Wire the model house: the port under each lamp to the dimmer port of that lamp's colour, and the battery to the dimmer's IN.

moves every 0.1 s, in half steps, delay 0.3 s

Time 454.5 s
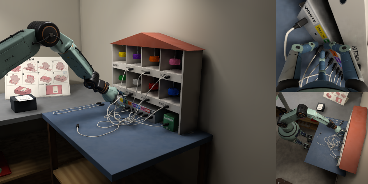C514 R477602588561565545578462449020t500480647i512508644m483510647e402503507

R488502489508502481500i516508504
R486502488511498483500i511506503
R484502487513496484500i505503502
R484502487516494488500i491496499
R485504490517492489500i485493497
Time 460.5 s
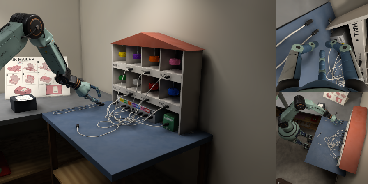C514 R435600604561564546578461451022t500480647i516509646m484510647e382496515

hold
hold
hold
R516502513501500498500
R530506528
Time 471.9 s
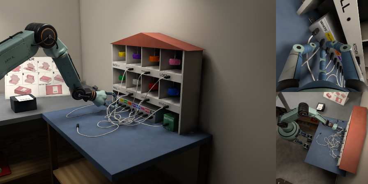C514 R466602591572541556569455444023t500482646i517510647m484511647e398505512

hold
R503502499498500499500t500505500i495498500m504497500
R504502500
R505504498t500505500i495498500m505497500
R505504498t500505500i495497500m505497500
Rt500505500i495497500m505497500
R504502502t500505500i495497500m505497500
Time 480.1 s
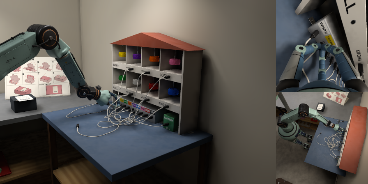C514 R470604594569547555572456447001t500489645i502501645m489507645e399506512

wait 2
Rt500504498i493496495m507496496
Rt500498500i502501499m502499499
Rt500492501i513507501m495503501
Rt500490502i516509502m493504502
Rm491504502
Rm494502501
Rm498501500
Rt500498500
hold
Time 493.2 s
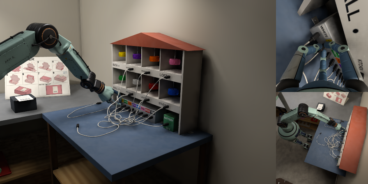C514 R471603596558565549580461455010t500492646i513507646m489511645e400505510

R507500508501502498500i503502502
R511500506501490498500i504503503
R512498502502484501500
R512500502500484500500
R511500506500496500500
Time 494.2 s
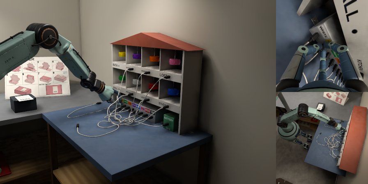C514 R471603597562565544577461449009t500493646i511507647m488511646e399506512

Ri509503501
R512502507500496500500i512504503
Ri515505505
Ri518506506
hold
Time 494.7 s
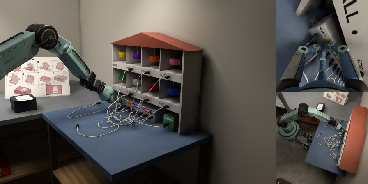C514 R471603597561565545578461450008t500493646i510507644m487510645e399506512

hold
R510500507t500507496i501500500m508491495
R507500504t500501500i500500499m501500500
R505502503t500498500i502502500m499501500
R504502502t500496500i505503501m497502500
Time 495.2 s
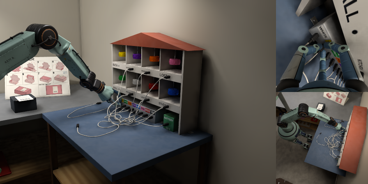C514 R471603597561565546578461451009t500493646i512507646m487511645e399506512

Rt500496500i507504502m497501500
Rt500497500
R502502501i509505502m499500500
Ri510506503m502499500
Ri511506503m503498500
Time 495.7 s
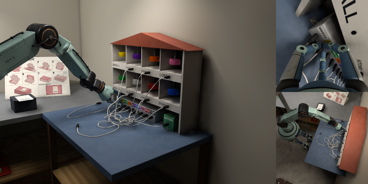C514 R471603597561565546578461451014t500488646i510506643m483513646e399505511

Ri511506504
Ri511506503m503499499
Ri511506504m503499499
Ri512506504m503498499
Rm503498499
Ri513507505
hold
Ri514508505m503497498
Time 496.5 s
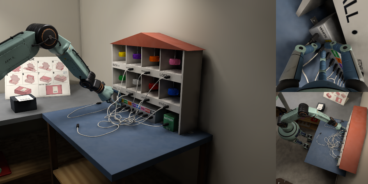C514 R470603597561565546578461451016t500487646i514509644m486512646e399505511

hold
Rm503497498
R503500499i514508505m504497498
R495498493501500498500m504496498
R485496485504500497500i514508504
R476490478506500494500
R465480472507496490500i504503501
R456470460507488490500t500495500i491495498m497500501
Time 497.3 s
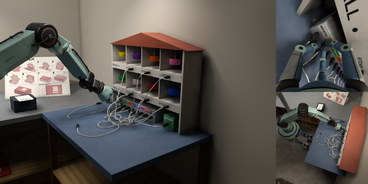C514 R469603595562563547577461450021t500487646i523513648m488510645e398503511

R448460449506480494500i488493498m495501502
R445458438501472498500t500495501i490494498
R445462429497466501500
R452476421495460504500m498501501
R458486414493456505500
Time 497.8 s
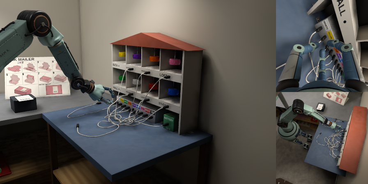C514 R457594583558556559581458459021t500483646i518510647m486509646e394489501

R464496408491454504500
R466500407491452504500m499500500
R467504405491452504500
R467506405494452503500
R470510404495454502500
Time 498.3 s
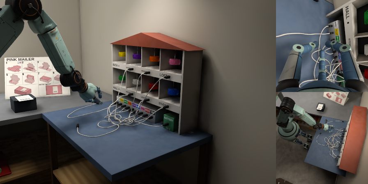C514 R444590561529561573591460497022t500481647i517510647m484510647e394477483

R473512403497456501500
R478518406497460501500
R484524407497464501500
R488530409499472502500
R491532416500478500500
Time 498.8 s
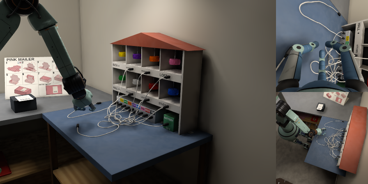C514 R435593535497564577585461535022t500481647i517509647m483510646e400475471

R493530428
R496522448
R499512472
R500504491
hold
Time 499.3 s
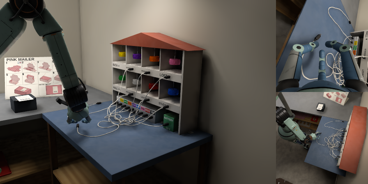C514 R432600514485564576579461548022t500481647i517509647m483510646e408479464

hold
hold
R492502519
R484506537
R481514549
R481520549500502500500
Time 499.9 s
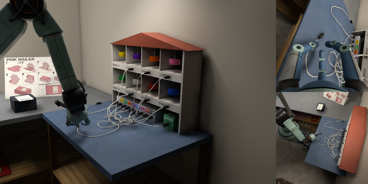C514 R431601516485564575579462548022t500481647i517509647m483510646e408479465

R487526532
R495528513
R500526504
R501522503
R500512500
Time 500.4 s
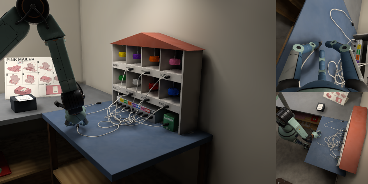C514 R427606525486564575579462548022t500481647i517509647m483510646e410483471

Rt500498501
R502506501t500496501
hold
Rt500495502m499498501
Rt500494502
hold
Rt500494503
Rt500500502i495497500m503496500
Rt500502502m504497500
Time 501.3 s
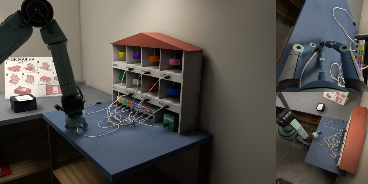C514 R427609525486564575579462547020t500483645i517509647m485510647e412485472

Rt500503501m504497500
Rt500498501i495497500m500499500
Ri495497500
hold
Ri495497500
Rt500499501i498499499m501498499
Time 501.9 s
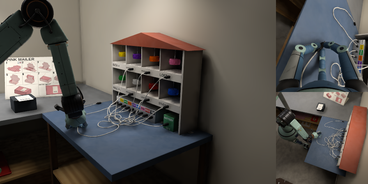C514 R427609525486564575579462548011t500486646i510506647m487508647e412485472

Rt500502499i495497497m506495497
Rt500506497i491495493m511493494
Rt500508497i490494493m513492493
Rt500508497
hold
Rm511492493
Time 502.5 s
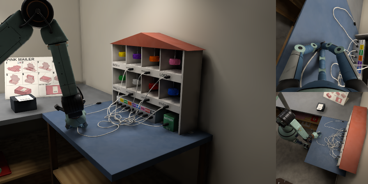C514 R427609525486564575579462548006t500487645i505503645m489508646e412485472

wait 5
Rt500507496i491495495m510491493
hold
hold
Rt500506499i503502500m505495497
hold
hold
Rt500503499i503501500m506492496
R502502501i504502501m506492496
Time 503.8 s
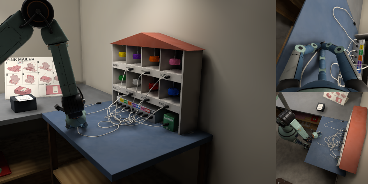C514 R427609525486564576579462547006t500488646i506503645m489509646e412485472

Ri504502501m506493496
hold
hold
hold
R502504501i502501500
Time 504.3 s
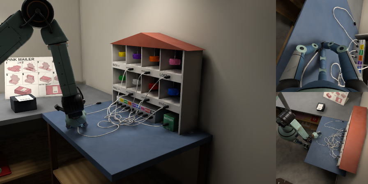C514 R427609525486564575579462548009t500489646i511506646m489510647e412485472

R502506501m506494497
hold
Rm505494497
hold
hold
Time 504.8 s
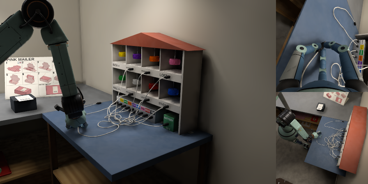C514 R427609525486564575579462548011t500490645i513507646m489511647e412485472

Rt500516493i500500501m515487489
Rt500517493m516486488
hold
Rt500513493m513482488
Rt500512494m511480489
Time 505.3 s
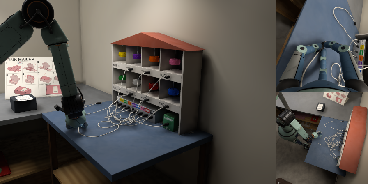C514 R427609525486564575579462548010t500493645i514508647m492513646e412485472

hold
hold
Rt500512493
hold
hold
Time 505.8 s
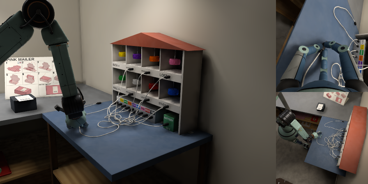C514 R427610525486564575579462548009t500494645i514507647m492515646e412485472

R499486502
R497470505500502500500
R496458520502508501500
R494454540502516501500
R498456563503524499500
R501458578504532500500
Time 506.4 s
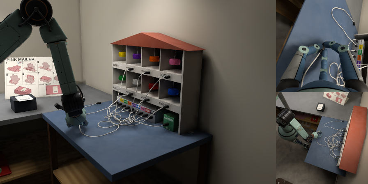C514 R427604527488564576580462545009t500494645i514507647m492514646e408481472

R509460584509540500500
R514462587510544499500
R519466587510546499500
R524470586511548497500
R530470584509548496500
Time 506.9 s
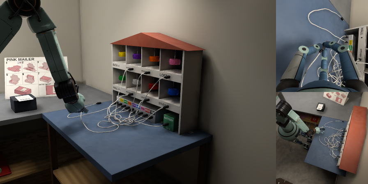C514 R428594545509561579590460520009t500494645i514507647m492514646e395474478

R530472582509548496500
R531474581507546495500
R535476578505544496500
R540476578501542498500
R543480576496538503500
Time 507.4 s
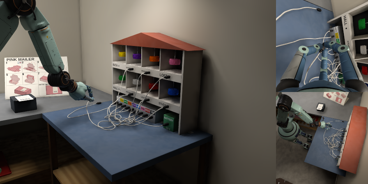C514 R437585570547554570587458474009t500494645i514507647m492514646e387475488

R550484572494534506500
R555486566493530508500
R561492560493524508500
R561496556493516510500
R551502544493508510500
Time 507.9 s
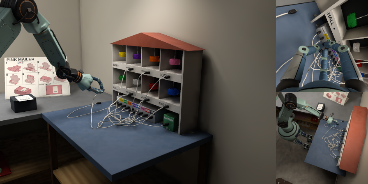C514 R448580588565557551576459450009t500494645i514507647m492514646e385483500

R538506530494502511500
R522504514
R509500505
hold
hold
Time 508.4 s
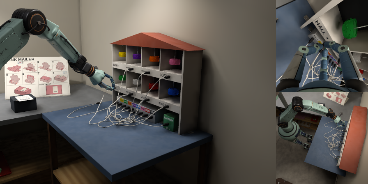C514 R462581599564566541574462445009t500494645i514507647m492514646e390492507

hold
R503504504500506500500
R503508506499510502500
R505508507499508502500
R506504506
R507502504
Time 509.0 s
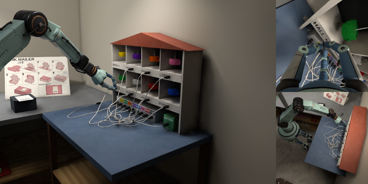C514 R462581600565566539573462443009t500494645i514507647m492514646e390494509

R507500504
R507500504
R507500504
R508502502500494500500
R506502501498490499500
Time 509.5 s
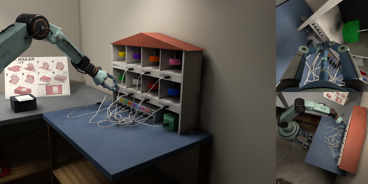C514 R464582601565566537572463441009t500494645i514507647m492514646e391496510

R504500502498496499500
R503500506500508500500
R501502510500516500500
R501502512500518500500
R504502505500504500500
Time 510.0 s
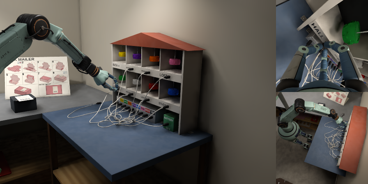C514 R464582601564566538573462443009t500493646i514507647m492514646e391497510

R510500499501488498500
R512500495501480498500
R511500497500480500500
R507502504500494500500
R505502507500510500500
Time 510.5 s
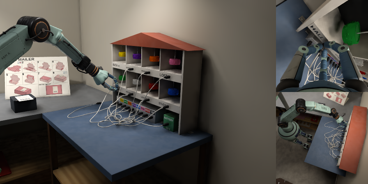C514 R465582602565566537571462441010t500493646i514507647m491513646e391497510

R503502506500512500500
R504502505
hold
hold
hold
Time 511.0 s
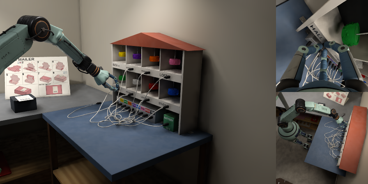C514 R465583602565566537572462441010t500493646i514507647m491513646e391498511

R505500503500494500500
R506500501500488500500
R509498500500486500500
R509498500500488500500
R509500505501496498500
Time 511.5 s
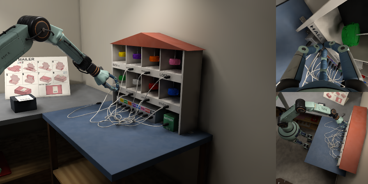C514 R465582602564567539574462444010t500493646i514507647m491513646e392497510

R508500507501506498500
R506500510500512500500
R508500511502512501500
R507502508502502501500
R509500505501494498500i502502500
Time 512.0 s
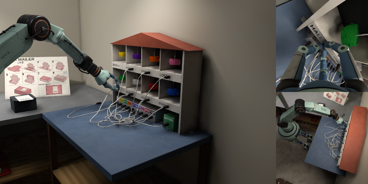C514 R466582602564567538573462443009t500492646i513507646m490512646e392497510

R509500505501494498500i503503501
Ri504503501
R508500507500498500500i504503502
Ri505503502m514483489
hold
